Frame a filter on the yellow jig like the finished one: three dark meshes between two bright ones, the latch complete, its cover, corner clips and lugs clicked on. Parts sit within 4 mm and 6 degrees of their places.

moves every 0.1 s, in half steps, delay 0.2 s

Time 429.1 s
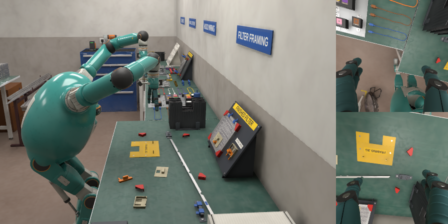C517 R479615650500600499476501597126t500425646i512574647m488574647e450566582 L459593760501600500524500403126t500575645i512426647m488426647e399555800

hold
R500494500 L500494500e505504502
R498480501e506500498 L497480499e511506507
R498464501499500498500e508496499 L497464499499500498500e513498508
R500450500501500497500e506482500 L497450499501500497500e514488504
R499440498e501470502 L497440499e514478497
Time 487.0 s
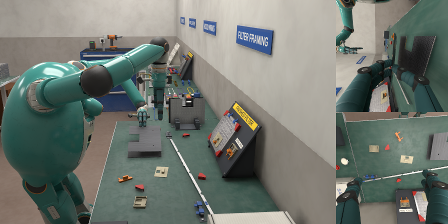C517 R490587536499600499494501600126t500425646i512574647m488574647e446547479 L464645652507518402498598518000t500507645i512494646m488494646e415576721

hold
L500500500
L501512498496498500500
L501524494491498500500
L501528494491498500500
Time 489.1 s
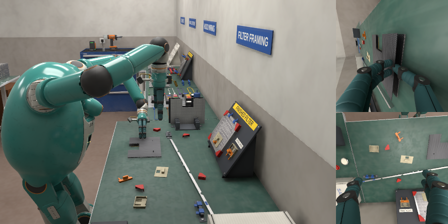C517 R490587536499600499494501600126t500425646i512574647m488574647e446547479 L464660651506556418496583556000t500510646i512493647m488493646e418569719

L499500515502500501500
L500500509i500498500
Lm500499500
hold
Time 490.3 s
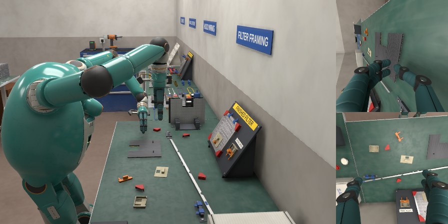C517 R490587536499600499494501600126t500425646i512574647m488574647e447547479 L465652661510554417489584553005t500512646i512489647m488490646e413563721

L516490550460462515500
L516488550460462515500
L517488548461460517500
L517488548461460517500
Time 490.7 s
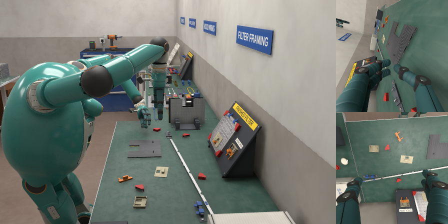C517 R490587536500600499494501600126t500425646i512574647m488574647e447547479 L469649672529531410468592521005t500512646i512489647m488490646e409569723

L515490547460462515500
L516490545460462515500
L516490545461462517500
L519490545461460517500
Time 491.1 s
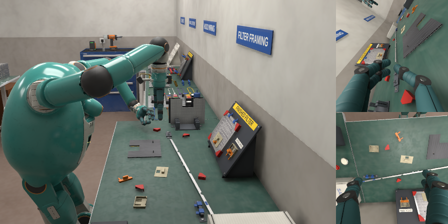C517 R490587536499600499494501600126t500425646i512574647m488574647e447547479 L473646683552510415456588483005t500512646i512489647m488490646e406575725

L519492545462460516500
L521494545462462516500
L524494547462462516500
L526496548459460516500e496504500
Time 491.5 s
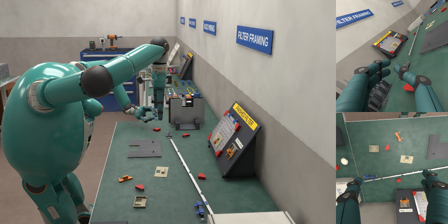C517 R490587536499600499494501600126t500425646i512574647m488574647e447547479 L478643693574495433456572447005t500512646i512489647m488490646e403579726

L526496548460460515500
L527496547462462516500
L525500546461462517500
L527496547461462517500
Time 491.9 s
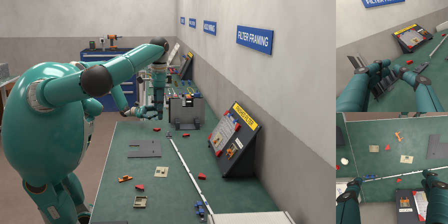C517 R490587536500600499494501600126t500425646i512574647m488574647e446547479 L484642704591489459469547417005t500512646i512489647m488490646e401580726

L528496545462462516500
L527496542465462515500
L526498539467466514500
L520498531475474512500
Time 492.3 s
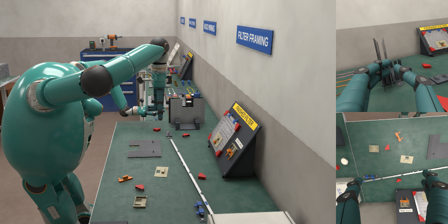C517 R490587536499600499494501600126t500425646i512574647m488574647e446547479 L490641715599493489490517402005t500512646i512489647m488490646e400579726

L513498518485484508500
L507498508492492502500
L501498503497498501500
hold
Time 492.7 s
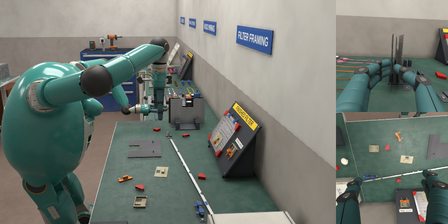C517 R490587536499600499494501600126t500425646i512574647m488574647e446547479 L494641721600500506506501400005t500512646i512489647m488490646e399576727

hold
L510502499
L522502498e516504495
L526502498e519504494
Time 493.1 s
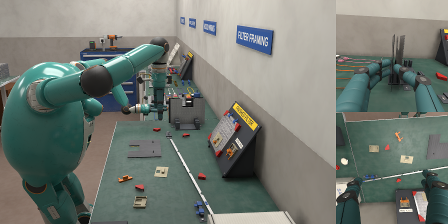C517 R490587536499600499494501600126t500425646i512574647m488574647e446547479 L494641721600500506506500400005t500512646i512489647m488490646e399576727

L523500499
L518502501
L515500501
hold
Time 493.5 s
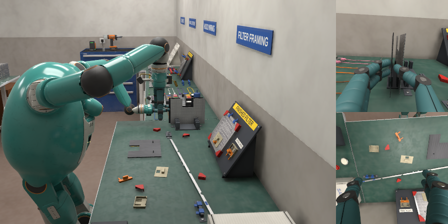C517 R490587536499600499494501600126t500425646i512574647m488574647e446547479 L499641721600500506506500400005t500512646i512489647m488490646e403577726

L503500499
Lt500495500i500505500m500503501
Lt500494500i500506500m500504501
Lm500504500
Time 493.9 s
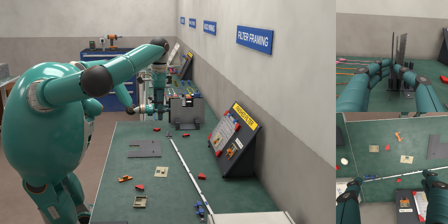C517 R490587536499600499494501600126t500425646i512574647m488574647e446547479 L500641721600500506506500400005t500512646i512489647m488490646e404578725

Lt500498499i500502499m500501499
Lt500493496i500506497m500505497
Lt500487493i500510495m500509496
Lt500484492i500513494m500512495
Lt500485492
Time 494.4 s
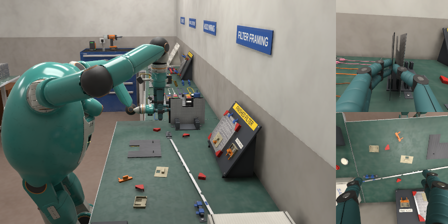C517 R490587536499600499494501600126t500425646i512574647m488574647e446547479 L500641721600500506506500400000t500508646i512493647m488492646e404578725

Lt500485492
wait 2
L500482500
L500460500
L500430500
L500408500
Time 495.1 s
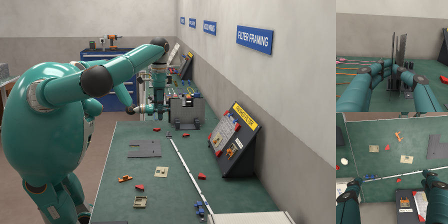C517 R490587536499600499494501600126t500425646i512574647m488574647e446547479 L500639721600500506506500400000t500507645i512493647m488493646e402575726

L503392499
L503390499
L500390500
L499394497501502498500
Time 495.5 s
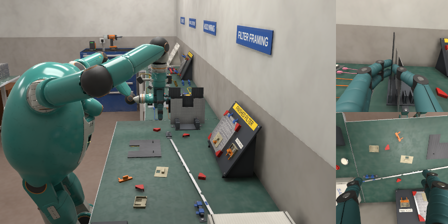C517 R490587536499600499494501600126t500425646i512574647m488574647e446547479 L500621721600500506506500400000t500506645i512493647m488493646e395565727

L492418482511512492500
L482450465522522485500
L473484453530530478500
L469504444536534472500
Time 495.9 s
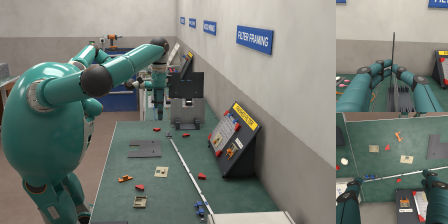C517 R490587536499600499494501600126t500425646i512574647m488574647e446547479 L499600719600498503503504400000t500506645i512493647m488493646e384554726

L467516439537538470500
L466518436538540473500
L466522436538538473500
L466526436539538471500e531522501
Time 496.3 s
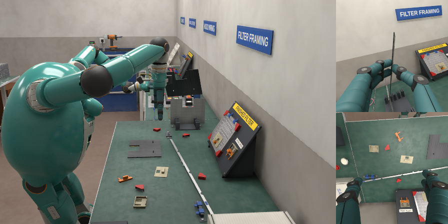C517 R490587536499600499494501600126t500425646i512574647m488574647e446547479 L493598707595482476483530406000t500506645i512493647m488493646e385556727

L466532436539538471500e533526502
L469536435539538471500e532528499
L469546440538538473500
L471546441538538473500
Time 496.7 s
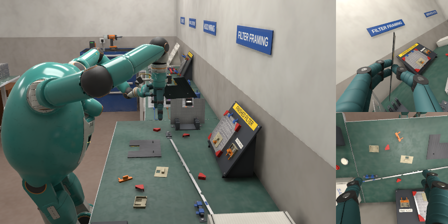C517 R490587536499600499494501600126t500425646i512574647m488574647e447547479 L485604692580475445468560427000t500506645i512493647m488493646e391561727

L469564440538538473500
L468568437539538471500
L469570435539538474500
L469572435539538474500
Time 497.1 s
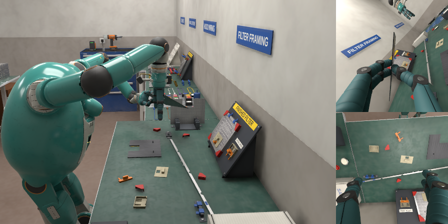C517 R490587536499600499494501600126t500425646i512574647m488574647e447547479 L478615678556480420467584456000t500506645i512493647m488493646e399569727

L469570435539538471500
L469570435538538473500e541514484
L471564441537534474500i500513493
L476556448532530479500
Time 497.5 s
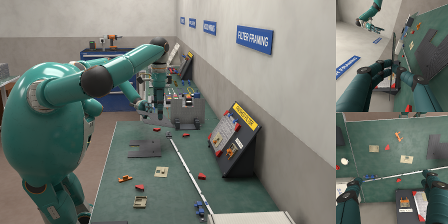C517 R490587536499600499494501600126t500425646i512574647m488574647e447547479 L471631664529497404479597491000t500506645i512493647m488493646e407575724

L480544462524522486500
L490524476515514490500
L495510488
L497502496
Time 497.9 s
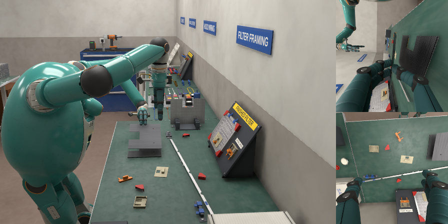C517 R490587536499600499494501600126t500425646i512574647m488574647e446547479 L465644653508516402496599516000t500506645i512494646m488493646e413577722

hold
hold
L501512498496498500500
L503526495493494501500
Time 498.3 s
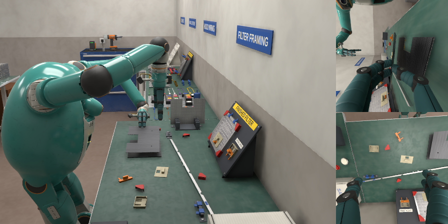C517 R490587536499600499494501600126t500425646i512574647m488574647e446547479 L464645652506519402499598519000t500506645i512494646m488493646e414577721

L503530495491494500500
L502528496494496499500
L501524498
L500522500
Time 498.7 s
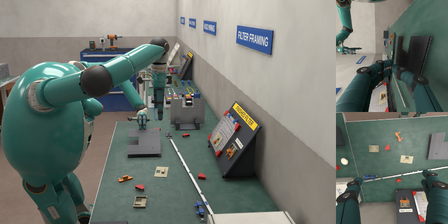C517 R490587536499600499494501600126t500425646i512574647m488574647e446547479 L465650651509514401498599514000t500506645i512494646m488493646e415583720

L500518500506500501500
L499514502515500501500
L501514503527500501500
L501514503536500501500
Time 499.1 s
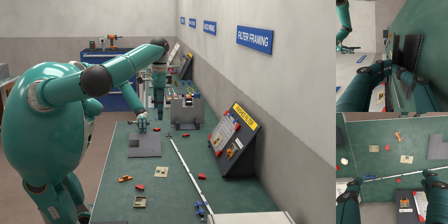C517 R490587536499600499494501600126t500425646i512574647m488574647e446547479 L465654651509515402498599515000t500506645i512494646m488493646e416585719

L500514500539500503500
L500516500538500502500
L500516500533500502500
L500512500526500503500t500488494i500509496m500508496
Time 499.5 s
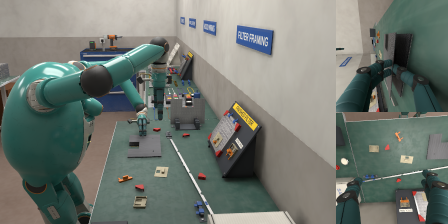C517 R490587536499600499494501600126t500425646i512574647m488574647e446547479 L465658651509538408497593538000t500507645i512494646m488493646e415577721

L499506502521500503500t500495498i500503499m500503499e512470495
L499504502518500501500t500500499i500499500m500499500
L500506509513500500500t500502500i500499500m500498500
L499506518509500500500t500503500i500499500m500498500
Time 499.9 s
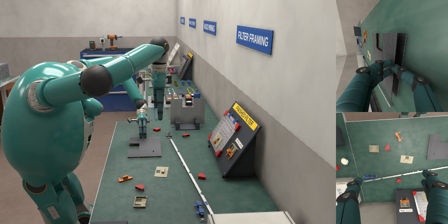C517 R490587536499600499494501600126t500425646i512574647m488574647e446547479 L465660651509555417495583555000t500508646i512492646m488492646e417570720

L497506521506500501500t500503500
L498504520
L499500511t500505501i500502499m500502499
Li500501500m500501500
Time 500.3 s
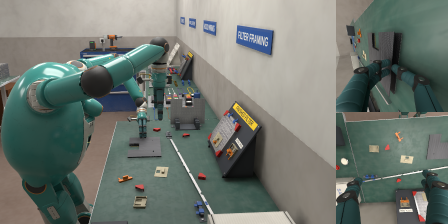C517 R490587536499600499494501600126t500425646i512574647m488574647e447547479 L465661654509561421495579561001t500507644i512489647m488489647e417567720

Li500499500
L501500498m500499500
hold
hold
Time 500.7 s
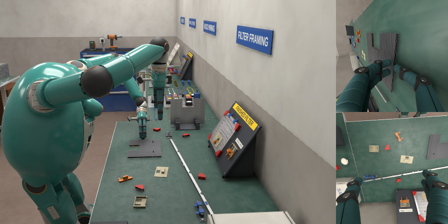C517 R490587536499600499494501600126t500425646i512574647m488574647e447547479 L464661655509561421495579561005t500512645i512490646m488490646e416567720

L501484507
L500468516
L504462530491492504500
L508464539479480509500
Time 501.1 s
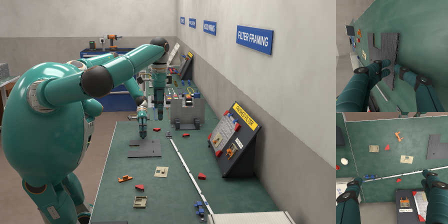C517 R490587536499600499494501600126t500425646i512574647m488574647e447547479 L465658656509561421495579561006t500512645i512489646m488489646e416566720

L512472545468470512500
L515482547460462515500
L517488548457458516500
L518488546457460516500
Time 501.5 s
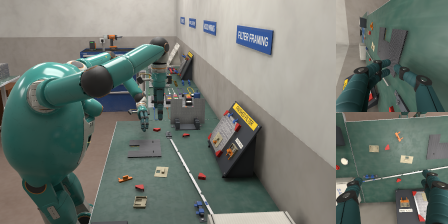C517 R490587536499600499494501600126t500425646i512574647m488574647e447547479 L467651665521544413477589540006t500512645i512489646m488489646e408567724

L518486546458460518500
L518486546458458518500
L518488546457458516500
L517490544457458516500
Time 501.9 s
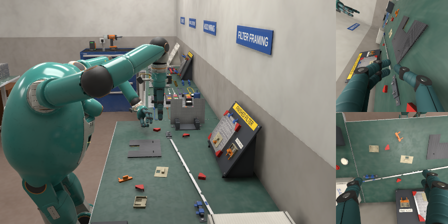C517 R490587536499600499494501600126t500425646i512574647m488574647e447547479 L471647674540524412460592506006t500512645i512489646m488489646e406572725

L518490542457458516500e493518501
L521490541456458517500
L523490542456460517500
L522496544459460516500
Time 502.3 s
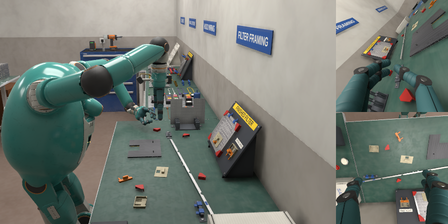C517 R490587536500600499494501600126t500425646i512574647m488574647e447547479 L476644684565503424455582464006t500512645i512489646m488489646e403577726

L525494546459458516500
L528494545459458516500
L528494545456458517500
L529496543456458517500
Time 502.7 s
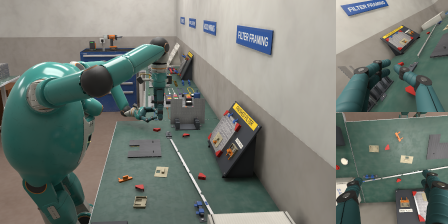C517 R490587536499600499494501600126t500425646i512574647m488574647e446547479 L482642695585492448462559429006t500512645i512489646m488489646e401580726

L531496544459458516500
L531498544459460516500
L530496541459460516500e504490500
L527496538462462516500e507486499
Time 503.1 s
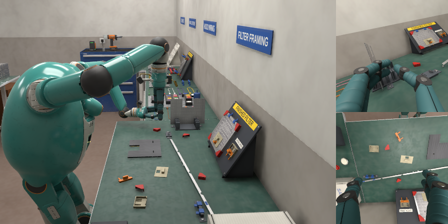C517 R490587536499600499494501600126t500425646i512574647m488574647e446547479 L488641705597491479482528406006t500512645i512489646m488489646e399580726

L520498529471472512500
L515496519483482507500
L506500510491490504500
hold
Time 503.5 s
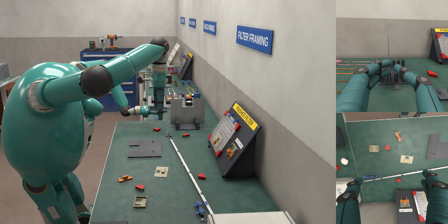C517 R490587536500600499494501600126t500425646i512574647m488574647e446547479 L494641713600499503503503400006t500512645i512489646m488489646e400578726

hold
hold
L515500501
L528500504
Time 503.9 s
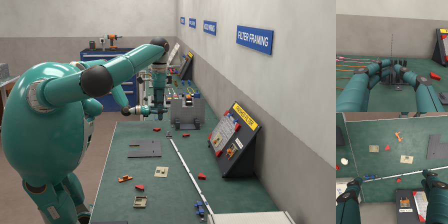C517 R490587536499600499494501600126t500425646i512574647m488574647e446547479 L494641714600500506506500400006t500512645i512489646m488489646e400578726

L532500504498500499500
L532500504
L527502501
L520500502499500502500
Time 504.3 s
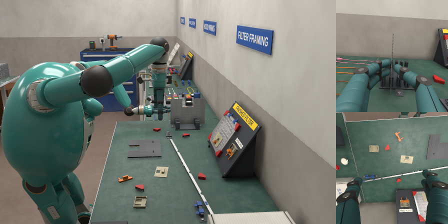C517 R490587536499600499494501600126t500425646i512574647m488574647e446547479 L500641714600500506506499400006t500512645i512489646m488489646e402579726

L511500501
hold
hold
Lt500496500i500503500m500503500
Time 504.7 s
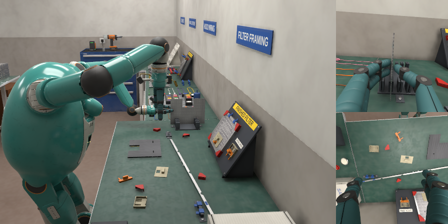C517 R490587536499600499494501600126t500425646i512574647m488574647e446547479 L503641715600500506506499400006t500512645i512489646m488489646e404580725

Lt500495500i500504500m500504500
Lt500495500i500504500
Lt500496500i500504500m500504500
Lt500499500i500501500m500502500
Lt500494497i500504498m500504498
Lt500488494i500509496m500508496
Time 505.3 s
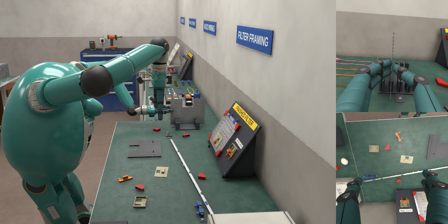C517 R490587536499600499494501600126t500425646i512574647m488574647e446547479 L503641715600500506506499400000t500508646i512492647m488492647e404580725

Lt500484491i500512494m500511494
hold
Lt500485492m500511495
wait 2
L500482500
L500462500
L502430501
L499410497501502498500
